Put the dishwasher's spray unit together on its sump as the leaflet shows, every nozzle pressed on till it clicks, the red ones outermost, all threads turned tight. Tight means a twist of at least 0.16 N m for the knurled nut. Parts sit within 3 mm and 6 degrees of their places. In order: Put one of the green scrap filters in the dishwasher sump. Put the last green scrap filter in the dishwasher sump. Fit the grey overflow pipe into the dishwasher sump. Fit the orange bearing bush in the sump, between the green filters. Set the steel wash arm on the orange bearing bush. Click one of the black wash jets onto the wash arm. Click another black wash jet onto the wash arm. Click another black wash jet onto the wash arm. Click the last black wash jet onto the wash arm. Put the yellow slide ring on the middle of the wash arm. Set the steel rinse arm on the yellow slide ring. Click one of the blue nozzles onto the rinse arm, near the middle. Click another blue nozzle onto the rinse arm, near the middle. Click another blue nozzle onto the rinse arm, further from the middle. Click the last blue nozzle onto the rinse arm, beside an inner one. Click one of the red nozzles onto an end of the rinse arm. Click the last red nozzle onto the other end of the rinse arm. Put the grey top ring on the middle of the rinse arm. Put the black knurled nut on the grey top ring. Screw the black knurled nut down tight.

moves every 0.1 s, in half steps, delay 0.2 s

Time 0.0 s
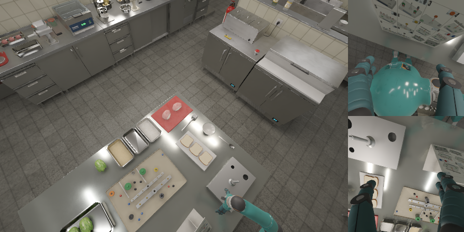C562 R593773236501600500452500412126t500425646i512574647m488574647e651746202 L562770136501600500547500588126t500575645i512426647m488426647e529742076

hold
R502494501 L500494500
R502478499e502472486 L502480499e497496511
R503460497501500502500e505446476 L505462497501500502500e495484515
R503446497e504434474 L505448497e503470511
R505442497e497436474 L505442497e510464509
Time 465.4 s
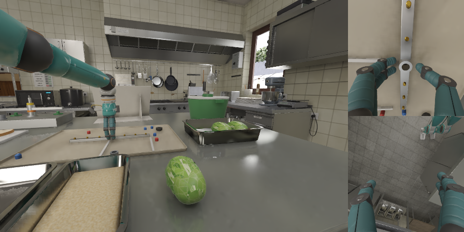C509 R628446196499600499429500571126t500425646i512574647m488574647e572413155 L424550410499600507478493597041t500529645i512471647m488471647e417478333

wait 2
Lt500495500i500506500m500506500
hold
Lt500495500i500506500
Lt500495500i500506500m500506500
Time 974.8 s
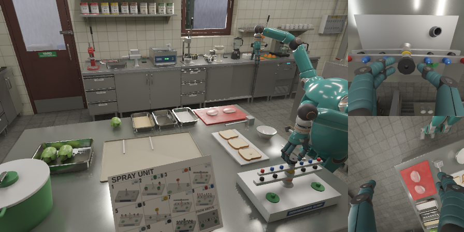C526 R665592703501600500496500400126t500425646i512574647m488574647e734558690 L636652453500600500598500522046t500532645i512469646m488469646e709611455

L500500500500396500500
L501500499500396500500
L501500499500396500500
L500500500500396500500e504492498
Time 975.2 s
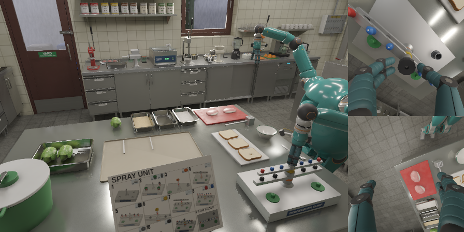C526 R665592703501600500496500400126t500425646i512574647m488574647e734558690 L636652453500600500550500587046t500532645i512469646m488469646e709611454

L499500501501398499500
L499500501501398499500
L500496500500396500500
L501500499500396500500
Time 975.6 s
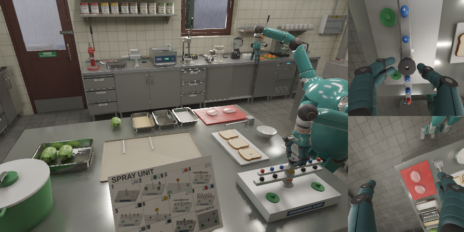C526 R665592703501600500496500400126t500425646i512574647m488574647e734559690 L636653452501600500475500597046t500532645i512469646m488469646e709610454

L500500500500396500500
L500500500500396500500
L500500500500396500500
L500500500501398499500
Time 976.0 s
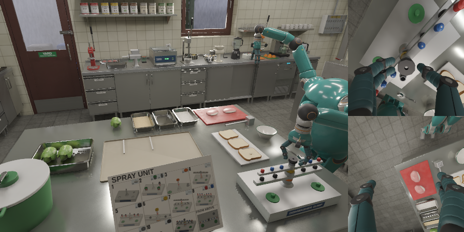C526 R666592703501600500496500400126t500425646i512574647m488574647e734558690 L636652452500600501414500552046t500532645i512469646m488469646e709610454

L500500500501398499500
L500500500499396499500
L500500500499396499500
L500500500500396500500
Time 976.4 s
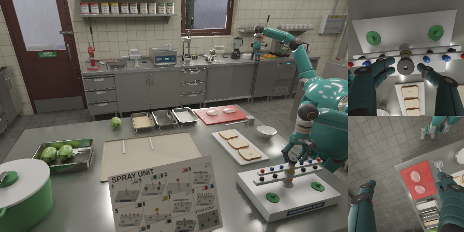C526 R666592703501600500496500400126t500425646i512574647m488574647e734558690 L636652452500600501401500487046t500532645i512469646m488469646e709610454

L500500500500396500500
L500500500501398499500
L500500500501398499500
L500500500500396500500
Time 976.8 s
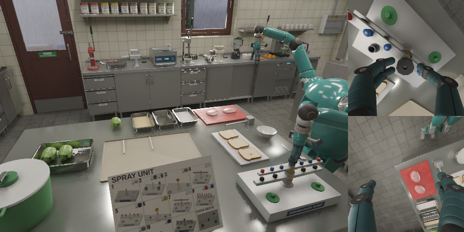C526 R666592703501600500496500400126t500425646i512574647m488574647e734558690 L636652452500600500446500416046t500532645i512469646m488469646e709610454

L500500500500396500500
L500500500500404500500
L500500500500440500500
L500500500500478500500
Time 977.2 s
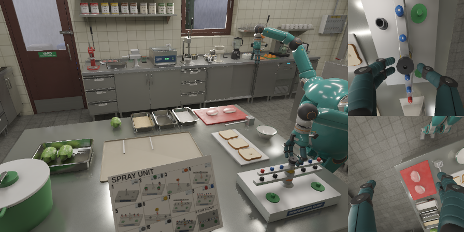C526 R665592703501600500496500400126t500425646i512574647m488574647e734558690 L636652452500600500520500402046t500532645i512469646m488469646e709610454

hold
hold
Lt500496500i500504500m500504500
L501502501t500495500m500505500
Lt500495500i500504500
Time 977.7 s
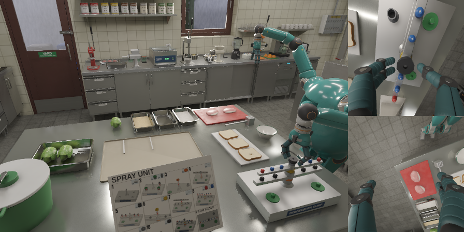C526 R666592703501600500496500400126t500425646i512574647m488574647e734558690 L636652452500600500545500411045t500532645i512469646m488469646e709610454

Lt500495500i500504500m500505500
Lt500495500i500504500m500504500
Lt500495500i500504500m500504500
Lt500495500i500504500m500504500
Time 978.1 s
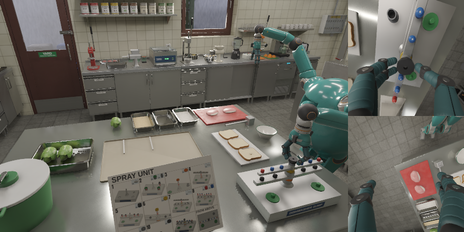C526 R666592703501600500496500400126t500425646i512574647m488574647e734558690 L637652453500600500545500411034t500526645i512474646m488475646e709610454

Lt500499500i500500501m500501500
Lt500488496i500508498m500509498
Lt500477490i500517494m500517494
Lt500469485i500523491m500524491
L499500501
Li500523492m500523491
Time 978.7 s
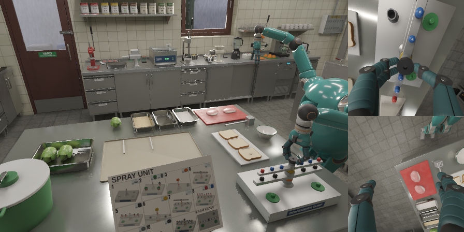C526 R665592703501600500496500400126t500425646i512574647m488574647e734558690 L637653453500600500545500411027t500522645i512477646m488478646e709610454

hold
L499498501500506500500
L499498501500546500500
L499500501500588500500
L499500501500608500500
L499498501500610500500
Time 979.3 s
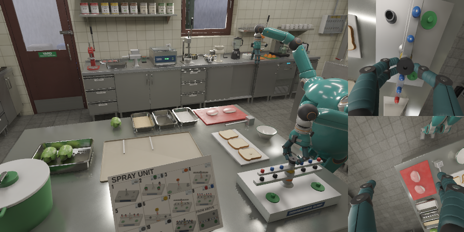C526 R666592703501600500496500400126t500425646i512574647m488574647e734558690 L637653453500600500532500405026t500522645i512478646m488478646e709610454

L500498503499610501500
L501498501499612501500
L501498501500612500500
L501498501500612500500
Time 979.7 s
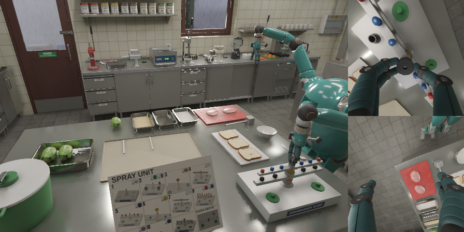C526 R665592703501600500496500400126t500425646i512574647m488574647e734558690 L636653453501600501463501407026t500522645i512478646m488478646e709610454

L501498501500612500500
L503498500499610501500
L503498500500610503500
L501498499500612500500
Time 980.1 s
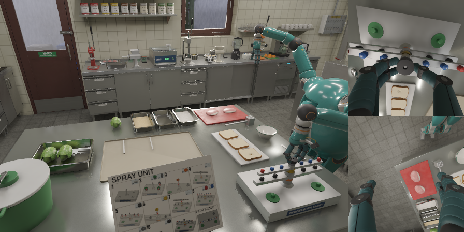C526 R665592703501600500496500400126t500425646i512574647m488574647e734558690 L636653453501600500403501475026t500522645i512478646m488478646e708611454

L501498499500612500500
L503498497499610501500
L503498497500610503500
L501498496500612500500
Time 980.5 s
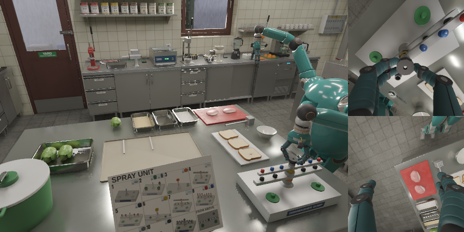C526 R665592703501600500496500400126t500425646i512574647m488574647e734558690 L636653453501600500416500554026t500522645i512478646m488478646e708611454

L501498496500612500500
L500498497499612501500
L506498497500614500500
L511498497500608500500i500514494m500527490
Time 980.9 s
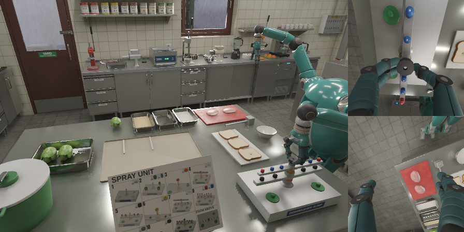C526 R665592703501600500496500400126t500425646i512574647m488574647e734558690 L636653453500600500482500598026t500522645i512480646m488478646e708611454

L518498492499568499500i500511495m500525491
Li500503499
hold
hold
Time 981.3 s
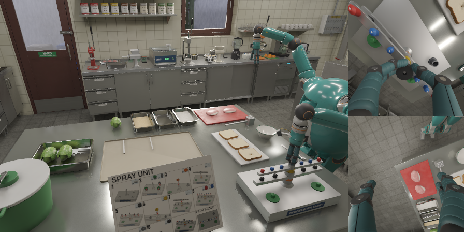C526 R665592704501600500496500400126t500425646i512574647m488574647e734558690 L634653455499600501549500587016t500519644i512496640m488474647e708612455

L515498484498546496500e506490500
L516498482499592499500
L516500482499608499500
L516500477496600499500
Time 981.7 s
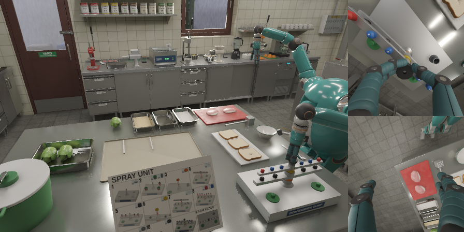C526 R665592704501600500496500400126t500425646i512574647m488574647e734558690 L634653455499600501554500584017t500518644i512495641m488474647e708611455

L513500471496564499500
Lt500479489
Lt500477488i500504498m500525490
L508498464496498499500i500504499
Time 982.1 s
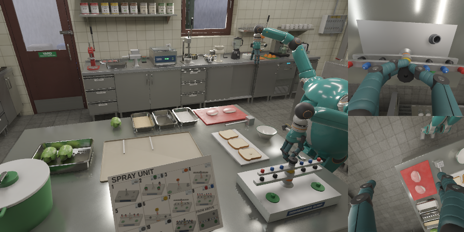C526 R665592705501600500496500400126t500425646i512574647m488574647e734558690 L635653457500600502597500523007t500513642i512498640m488479646e708611455

L508500464m500526490
Lm500525491
Lt500487494i500494503m500517494
Lt500506501i500479507m500502499
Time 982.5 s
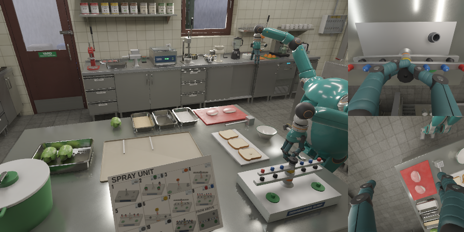C526 R665592704501600500496500400126t500425646i512574647m488574647e734558690 L635653457500600502598500520004t500512642i512501639m488479646e709611455

Lt500519502i500470507m500491500
Lt500520502i500474505m500489500
Lt500518501m500488500
Lt500509501m500494500
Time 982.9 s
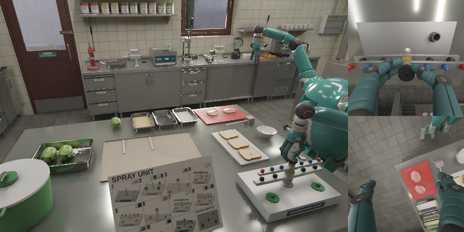C526 R665592704501600500496500400126t500425646i512574647m488574647e734558690 L635652457499600502598500521020t500519644i512485645m488478646e708611455

Lt500502500m500499500
Lt500498500
Lt500497500
L501500499500492500500
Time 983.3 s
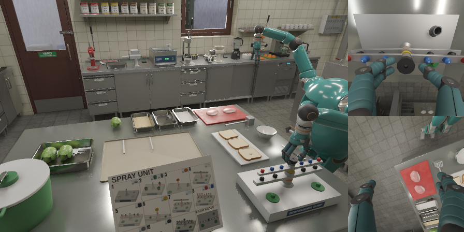C526 R665592703501600500496500400126t500425646i512574647m488574647e734558690 L637653453500600500598500522049t500535645i512470646m488468646e709610454

L500500500501454499500
L500498500501414499500
L499498501500396500500
L500500500500392500500
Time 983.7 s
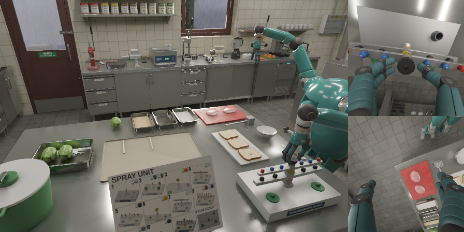C526 R666592703501600500496500400126t500425646i512574647m488574647e734558690 L636653453501600500590499544046t500533645i512470646m488469646e709611454

L501500499500392500500
L501500499500392500500
L500500500500392500500
L499500501500390500500
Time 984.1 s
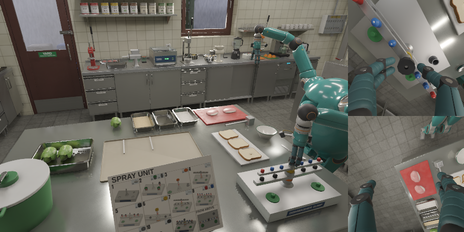C526 R666592703501600500496500400126t500425646i512574647m488574647e734558690 L637652453500600500531500595046t500533645i512470646m488469646e709610454

L500500500500390500500
L500500500501392499500
L500500500501392499500
L500500500500392500500
